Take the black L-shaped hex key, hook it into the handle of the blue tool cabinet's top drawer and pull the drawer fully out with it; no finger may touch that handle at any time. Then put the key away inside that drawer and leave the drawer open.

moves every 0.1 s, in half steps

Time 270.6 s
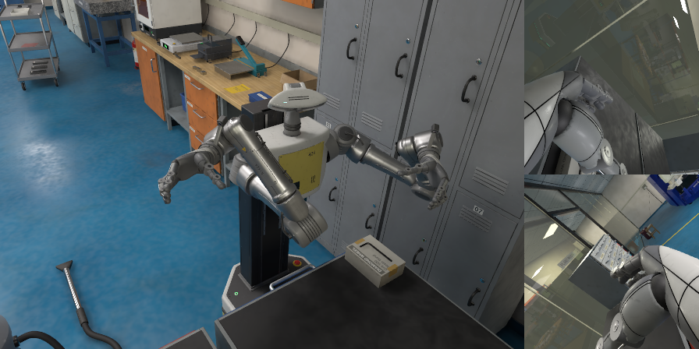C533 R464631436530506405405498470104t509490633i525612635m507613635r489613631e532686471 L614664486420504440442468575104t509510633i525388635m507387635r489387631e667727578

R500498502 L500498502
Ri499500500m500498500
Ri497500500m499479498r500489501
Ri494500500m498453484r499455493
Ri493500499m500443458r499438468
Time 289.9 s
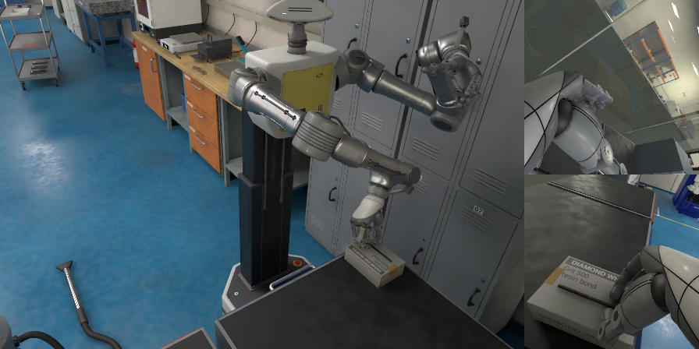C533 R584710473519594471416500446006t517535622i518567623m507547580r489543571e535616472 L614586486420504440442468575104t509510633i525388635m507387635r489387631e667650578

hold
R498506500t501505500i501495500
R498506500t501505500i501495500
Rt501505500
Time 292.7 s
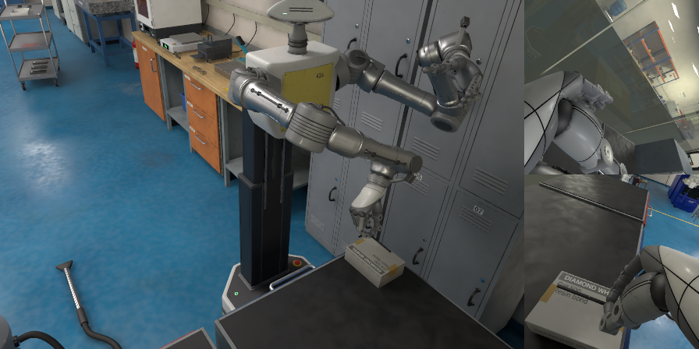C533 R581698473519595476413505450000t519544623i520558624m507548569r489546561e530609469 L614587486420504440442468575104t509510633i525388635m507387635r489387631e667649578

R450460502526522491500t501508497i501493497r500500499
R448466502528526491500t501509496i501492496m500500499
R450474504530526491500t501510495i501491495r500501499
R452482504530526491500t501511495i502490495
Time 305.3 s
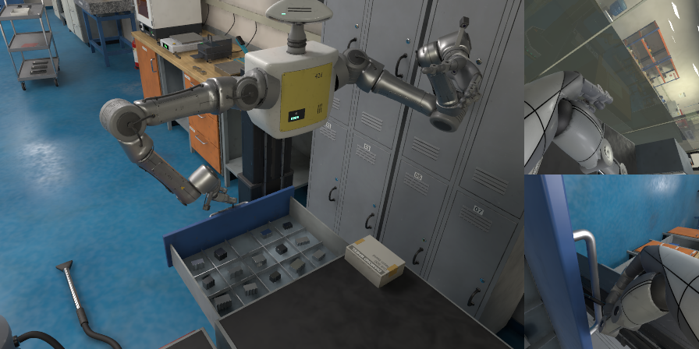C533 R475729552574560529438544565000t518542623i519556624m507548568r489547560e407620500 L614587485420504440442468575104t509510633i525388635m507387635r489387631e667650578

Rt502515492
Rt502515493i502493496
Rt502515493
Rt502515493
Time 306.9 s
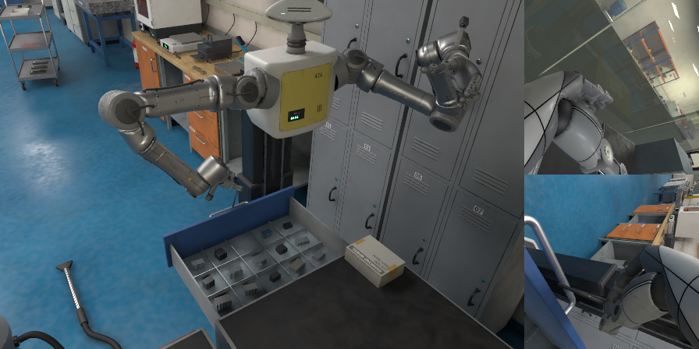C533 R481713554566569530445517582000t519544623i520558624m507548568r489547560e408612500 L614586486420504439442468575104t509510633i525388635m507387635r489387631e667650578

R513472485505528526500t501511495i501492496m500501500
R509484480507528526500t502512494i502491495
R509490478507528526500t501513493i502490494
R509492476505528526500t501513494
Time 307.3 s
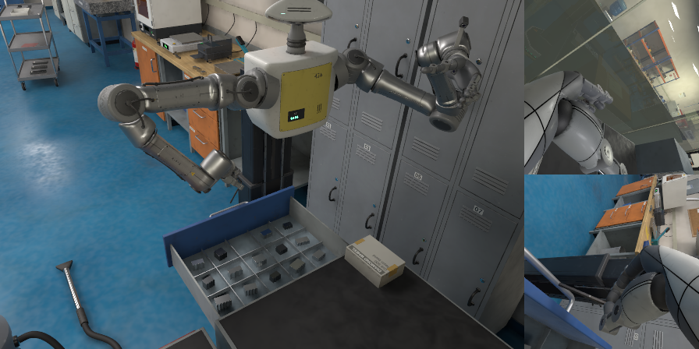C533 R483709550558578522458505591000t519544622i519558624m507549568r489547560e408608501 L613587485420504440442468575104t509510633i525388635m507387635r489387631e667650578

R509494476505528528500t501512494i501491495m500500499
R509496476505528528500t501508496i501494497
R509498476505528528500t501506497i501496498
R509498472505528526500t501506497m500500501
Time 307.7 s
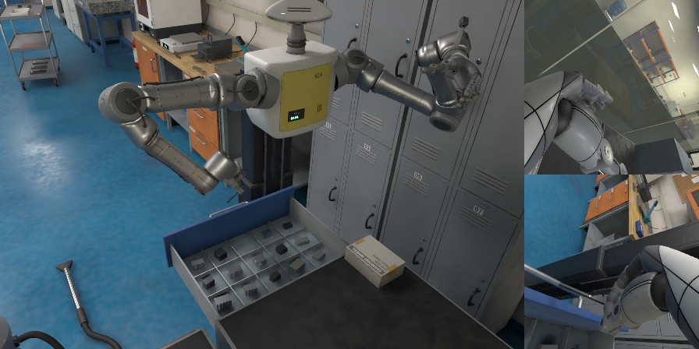C533 R484709543543589514480494598000t519544622i519558624m507549567r489547560e409608499 L613586485420504440442468575104t509510633i525388635m507387635r489387631e667650578

R507500472505528526500r500499501
R507502472505528528500t501506497
R507504472505528528500
R509506470505528526500
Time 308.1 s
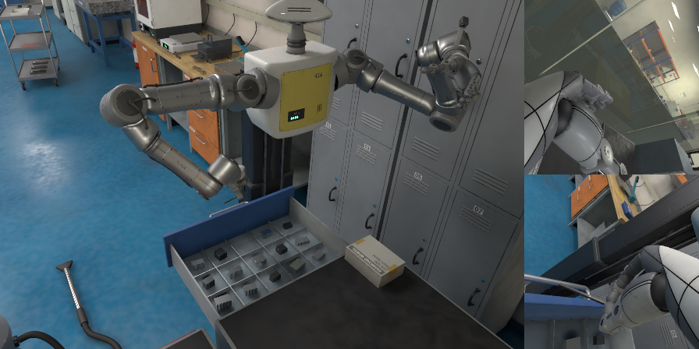C533 R485709536527596511502488599000t519544622i520558624m507549568r489546561e411609497 L613586485420504439442468575104t509510633i525388635m507387635r489387631e667650578

R509506470505528526500
R509506470503528528500
R507508470503528528500
R507510470505528528500
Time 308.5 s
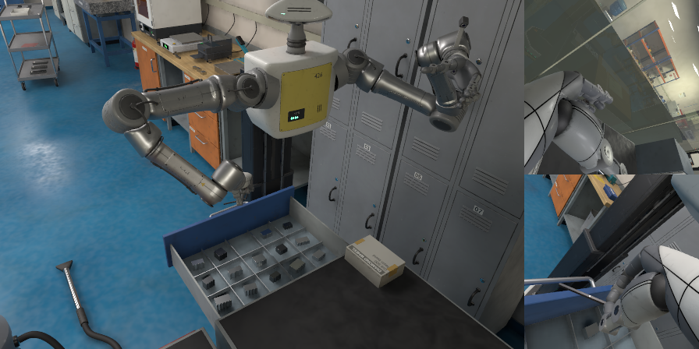C533 R486711529510599510524487596000t519544622i520558624m507549568r489546561e412612495 L613587485420504439442468575104t509510633i525388635m507387635r489387631e667650578

R507512470505528526500
R507514468503528526500
R507516468503528528500e523516475
R509520470505528528500
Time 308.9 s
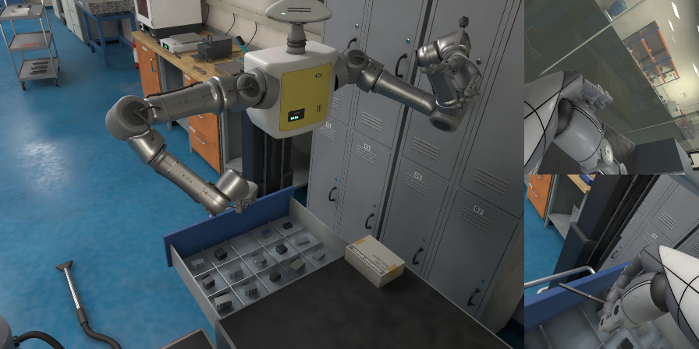C533 R486714523496599513543490590000t519544622i520558624m507549568r489546561e415615491 L613586485420504439442468575104t509510633i525388635m507387635r489387631e667650578

R511524470505528526500
R511526474505526524500
R509528478503524522500
R507526484501518518500
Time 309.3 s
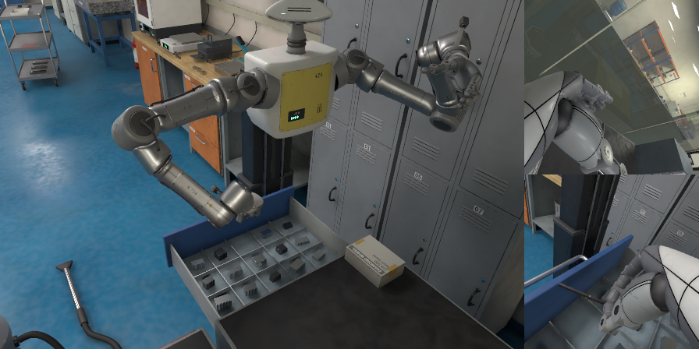C533 R488720516479596521562497578000t519544622i520558624m507549568r489546561e420620486 L614587485420504439442468575104t509510633i525388635m507387635r489387631e667650578

R506520492501512512500t500506497
R504510498500506506500t500506497
R502504500t500506497
Rt500506497
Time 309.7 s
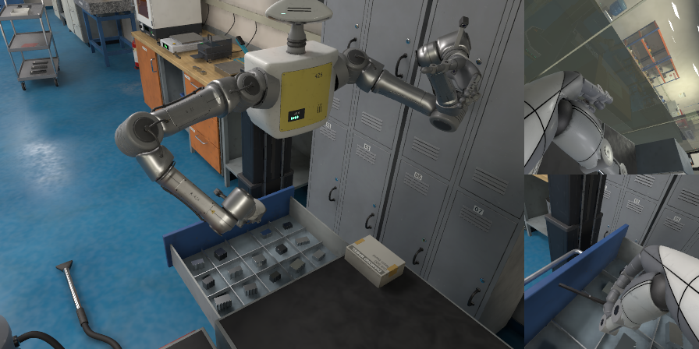C533 R488723515474594523567500574000t519544622i520558624m507549568r489546561e421623484 L613586485420504440442468575104t509510633i525388635m507387635r489387631e667650578

Rt500506497
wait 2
R502498504
hold
R502496504
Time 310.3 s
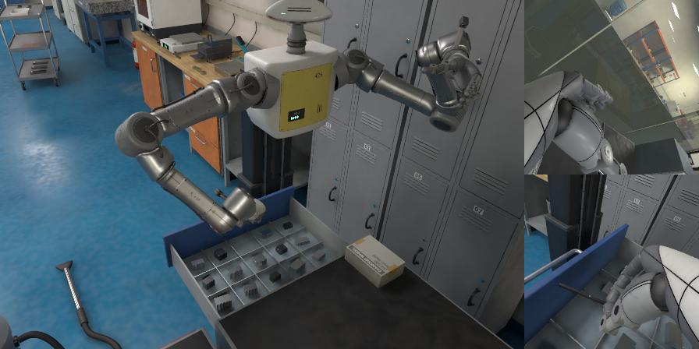C533 R488723515475594523567500574000t519544622i520558624m507549568r489546561e422623484 L613587485420504440442468575104t509510633i525388635m507387635r489387631e667650578

hold
R502498504
hold
R502506504
R502522508500500502500
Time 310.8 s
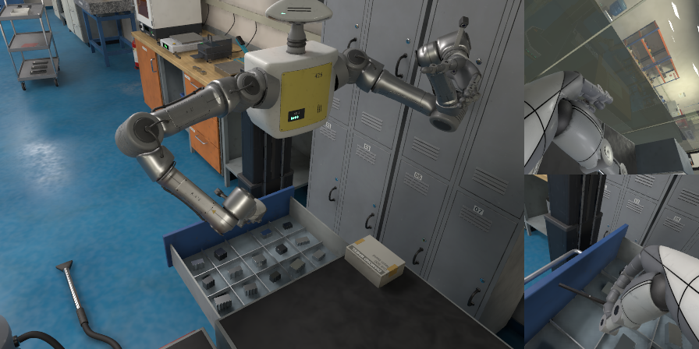C533 R489723515475594522567500574000t519544622i520558624m507549568r489546561e422624484 L613586485420504440442468575104t509510633i525388635m507387635r489387631e667650578

R503544512
R503564516
R503578518t500507497i501495498
R503582518500500500500t500508497i501494497
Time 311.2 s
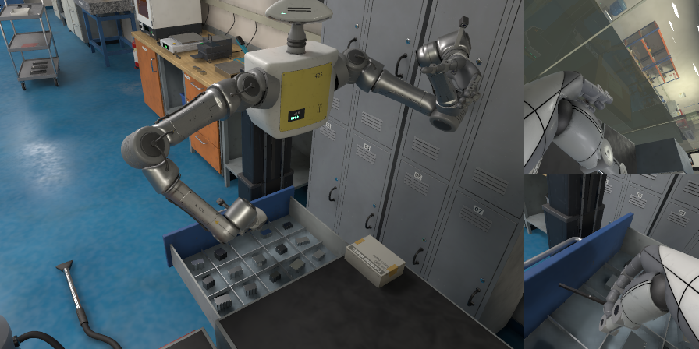C533 R489736517474594523567501574000t519544622i520558624m507549568r489546561e425633482 L614587485420504440442468575104t509510633i525388635m507387635r489387631e667650578

R501578516t500509496i501492496r500501499
R499570512t500510496i501491496
R498560508t501511495i502490495m500500499
R500550506t501513494i502489494
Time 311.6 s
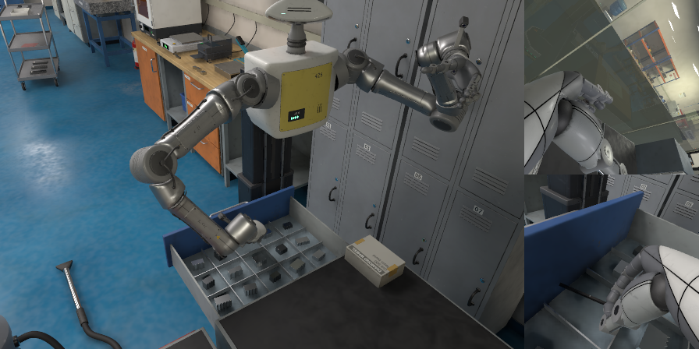C533 R489751519474594524567500574000t519544623i519558624m507549568r489547560e429645482 L613586485420504440442468575104t509510633i525388635m507387635r489387631e667650578

R500540504t501513494
R500528502t501513494
R500518502t500510496i501492496
R500508504t500506497i501496498
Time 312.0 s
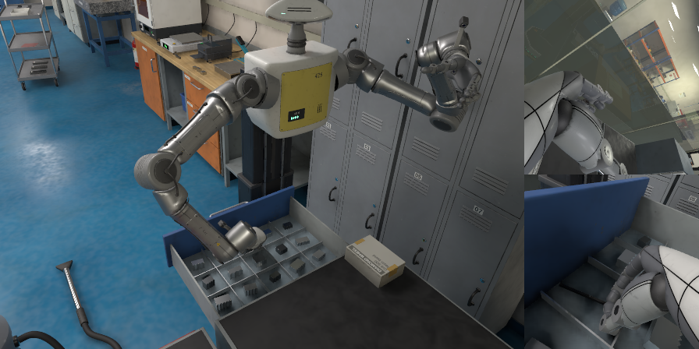C533 R489758520474594523567500574000t519544623i519558624m507549567r489547560e430650483 L614587485420504440442468575104t509510633i525388635m507387635r489387631e667650578

Rt500506497
Rt500506497m499500501
Rt500506497r500499501
Rt500506497
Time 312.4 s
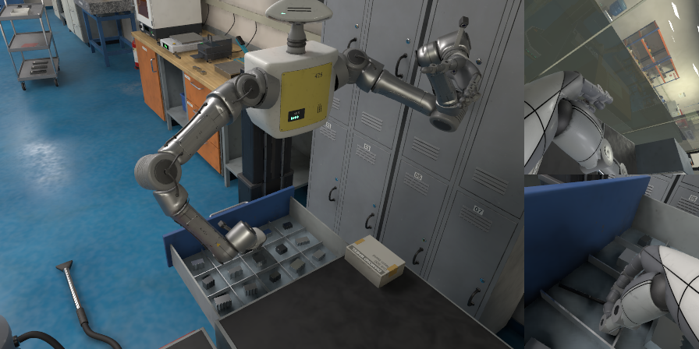C533 R489759520474594523567500574000t519544622i520558624m507549568r489547560e430651483 L613586485420504440442468575104t509510633i525388635m507387635r489387631e667650578

R500502502t500506497
R500506502t500506497
R500508502t500506497
R502506502t500506497
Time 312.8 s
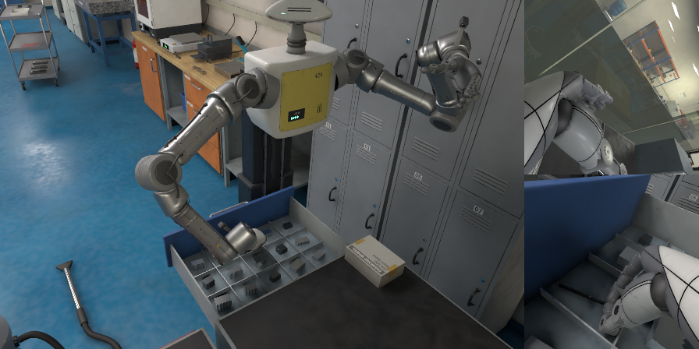C533 R489760520474594523567500574000t519544622i520558624m507549568r489546561e431652483 L614587485420504440442468575104t509510633i525388635m507387635r489387631e667650578

R500506502t500507497i501495498
R500498502t500509497i501494498
Rt500509497r500501499
Rt500509496i501493497
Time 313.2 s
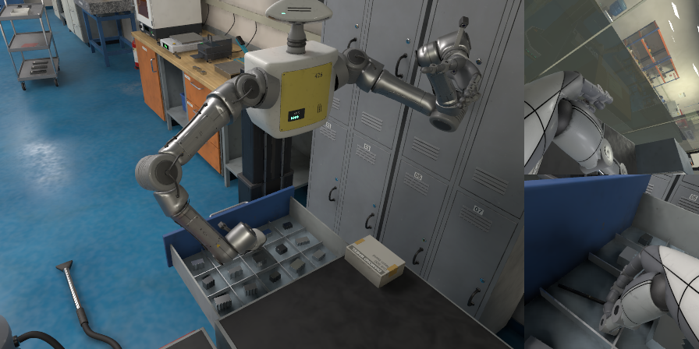C533 R489760520474594523567500574000t519544623i520558624m507549568r489546561e431652483 L614587485420504440442468575104t509510633i525388635m507387635r489387631e667650578

Rt500508496m500500499
Rt500508496
Rt500508496
Rt500506498i500496498
Rt500501500i500499500
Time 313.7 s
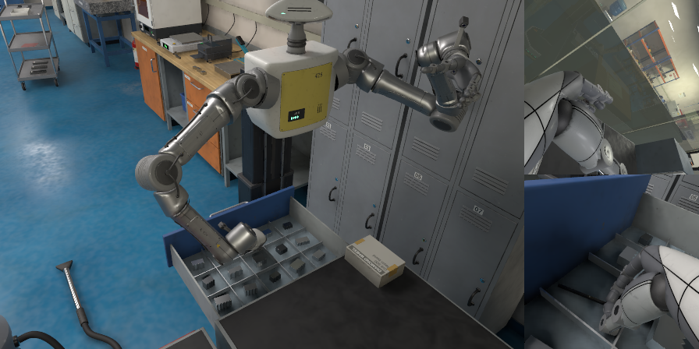C533 R489760520474594523567500574000t519544623i520558624m507549567r489547560e431651483 L614586486420504440442468575104t509510633i525388635m507387635r489387631e667650578

Rt500499500i500501500
hold
Rt500499500i500501500
Rt500498500i500502500
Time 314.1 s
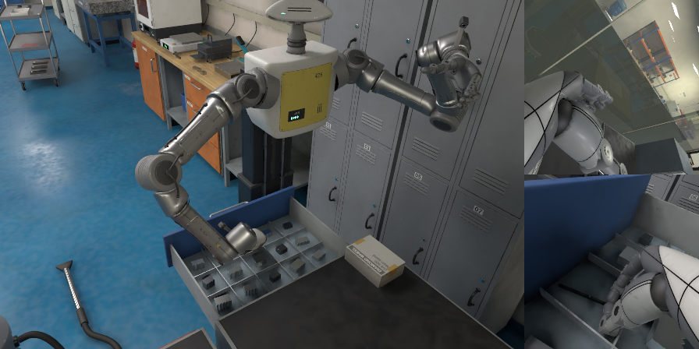C533 R489760520474594523567500574000t518543622i520559624m507549567r489547560e431651483 L614587485420504440442468575104t509510633i525388635m507387635r489387631e667650578

Rt499495500i500505500
Rt499491500i499509500m500499505r500498504
Rt498487500i498512500m500499506r500497507
Rt497484499i497515499m500500506r500497507
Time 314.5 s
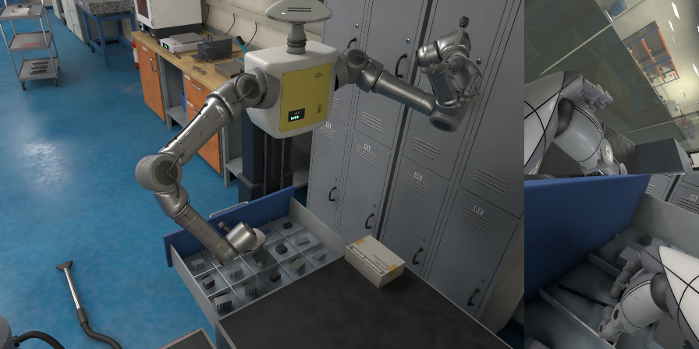C533 R489760520474594523567500574006t517537621i518570623m507548573r489544566e431652483 L614586486420504440442468575104t509510633i525388635m507387635r489387631e667650578

Rt497480499i497516499m500500506r500499506
Rt496475500i497516499m500499506r500500504
Rt495470500i497518500m500499505
Rt494462504i497524505
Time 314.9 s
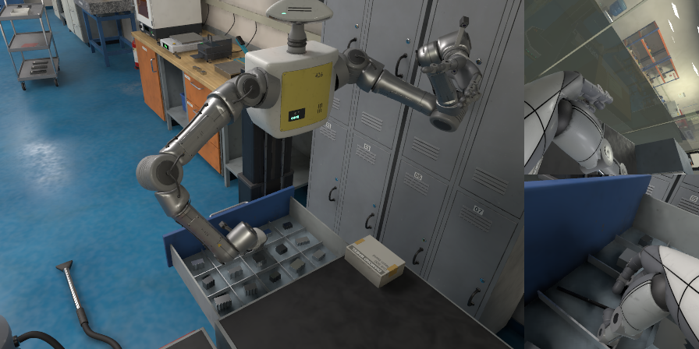C533 R490760521474594523567500575012t517534620i517576621m507547580r489544570e431652483 L614586486420504440442468575104t509510633i525388635m507387635r489387631e667650578

Rt492457508i497527508r500500501
Rt493459507i498533508
Rt494464503i498534505
Rt496476499i498525500
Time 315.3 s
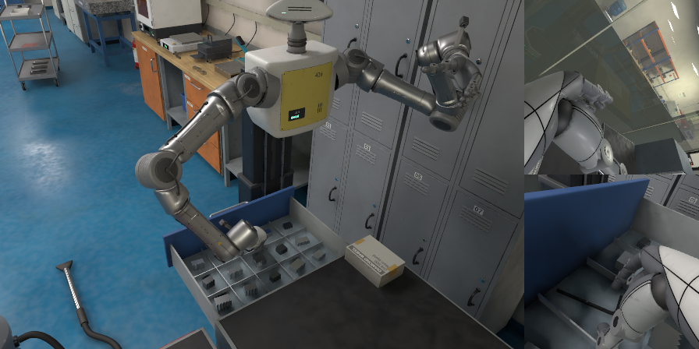C533 R490757520474594523566500575033t514519629i517589632m507547580r489544571e431650482 L614586486420504440442468575104t509510633i525388635m507387635r489387631e667650578

R492518498500502500500t497479498
R492518498t497480498
Rt497481499i497524497
Rt497482499
Ri496523496
hold
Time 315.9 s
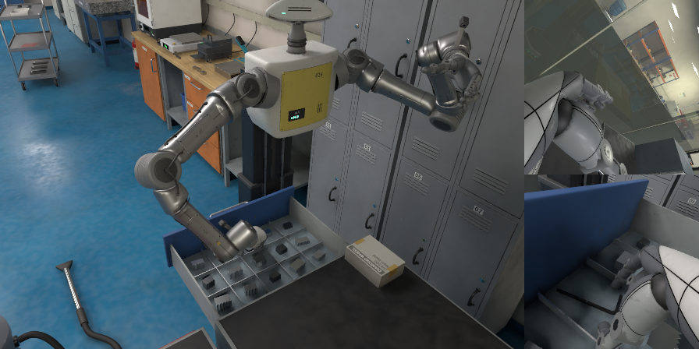C533 R490757520474594523567500575033t514520628i517591633m507547580r489544571e430650483 L614587486420504440442468575104t509510633i525388635m507387635r489387631e667650578

hold
Ri495523496
R494514500
R494506500
R494494500i495522496
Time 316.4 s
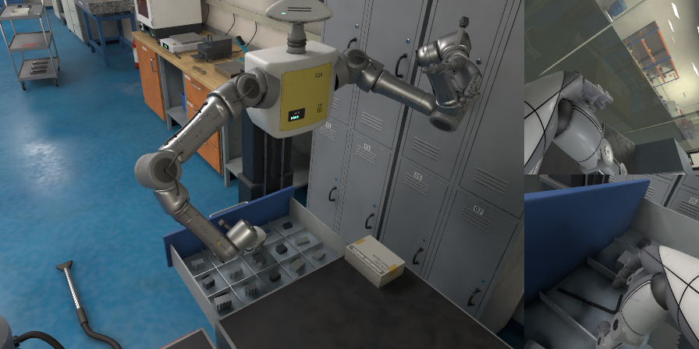C533 R489757520474594523566500575034t514520628i516593633m507547580r489544571e430650482 L614587486420504440442468575104t509510633i525388635m507387635r489387631e667650578

R494474500
R496452500
R498430500i498514497
R496412496t500502501i501495501
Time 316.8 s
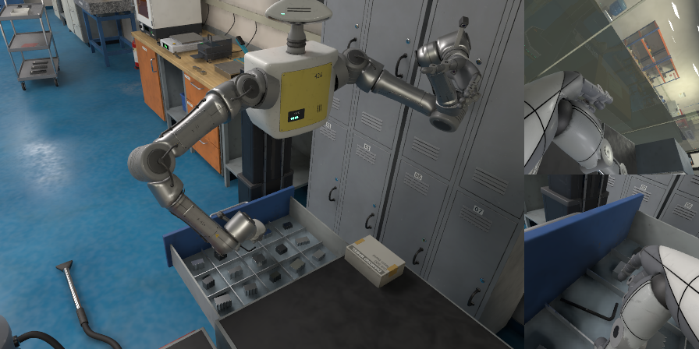C533 R488746519474594523567500574061t511503628i512612629m507547580r489544571e427643482 L613586485420504440442468575104t509510633i525388635m507387635r489387631e667650578

R492400490t501508502i503482503
R487394483i503482502
R479392473t500504502i502489501
R471396465t500501501
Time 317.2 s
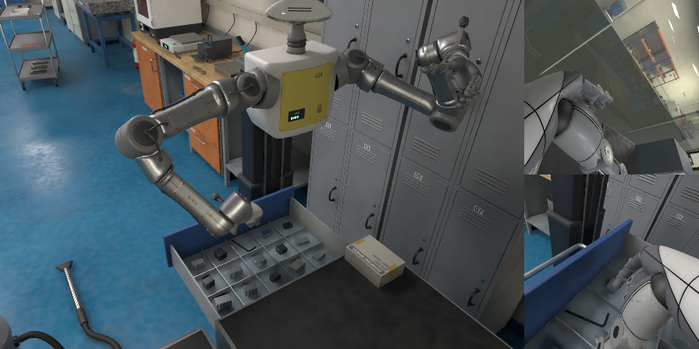C533 R485725514475594523567500574043t512511630i516592632m507547580r489544571e421626485 L614586485420504440442468575104t509510633i525388635m507387635r489387631e667650578

R464400459
R462408458
R464418459
R469432465
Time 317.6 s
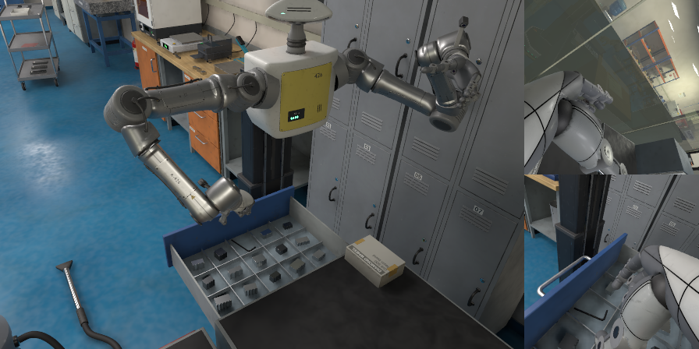C533 R478707505475594523567500574043t512511630i516592632m507547580r489544571e414609493 L613586486420504440442468575104t509510633i525388635m507387635r489387631e667650578

R477450473
R483468483
R492484492
hold
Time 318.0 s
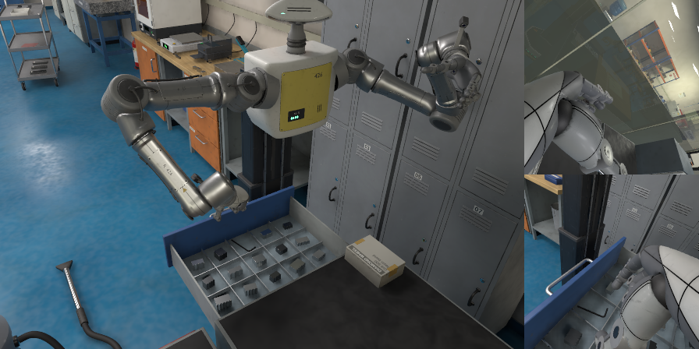C533 R475701502475594523567500574043t512511630i516591632m507547580r489544571e413603496 L613586485420504440442468575104t509510633i525388635m507387635r489387631e667650578

hold
hold
hold
hold
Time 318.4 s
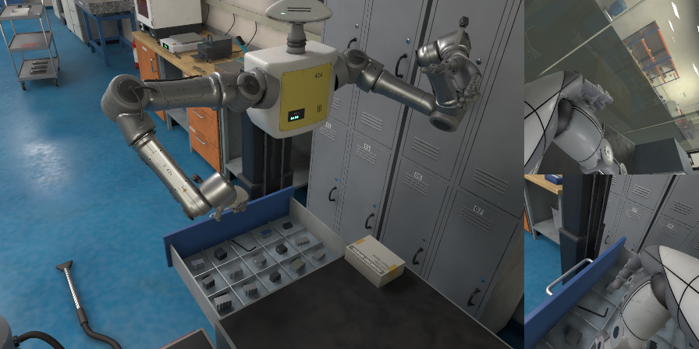C533 R475701502474594523567500574043t512511630i516591632m507547580r489544571e413604496 L613586485420504440442468575104t509510633i525388635m507387635r489387631e667650578

hold
hold
hold
hold
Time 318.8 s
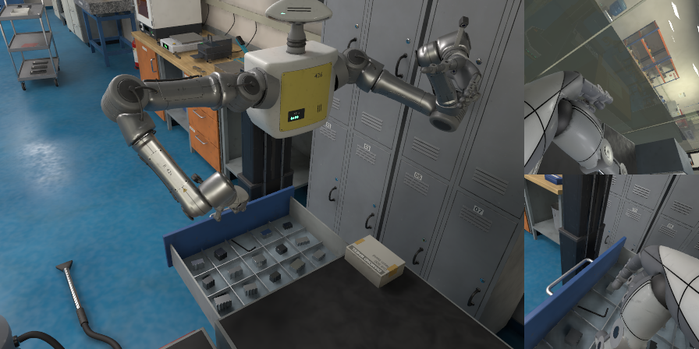C533 R475701502474594523567500574043t512511630i516591632m507547580r489544571e413604496 L613586485420504440442468575104t509510633i525388635m507387635r489387631e667650578

done
